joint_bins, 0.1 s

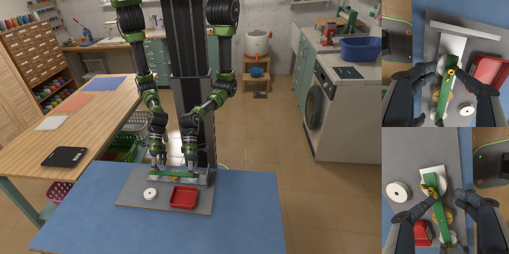R joints -28 -8 103 -28 -58 -139, 463 -75 926, 10 -1 -100, -99 10 -10, 36, tips 0 -27 146, 12 26 147, -12 26 147. L joints -24 -7 102 -24 -55 -146, 477 94 927, 10 0 -100, 99 7 10, 36, tips 0 27 145, 12 -26 146, -12 -26 146. Torso joints 785. Base. Camera 1195 307 1710, -78 -21 -58, -18 98 -11

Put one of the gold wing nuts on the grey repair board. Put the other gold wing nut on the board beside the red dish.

131 134 124 133 119 125 73 128 128 128 128 128 128 128 128 128 128 133 125 134 119 124 73 128 128 128 128 128 128 128 128 128 128 128 128 128
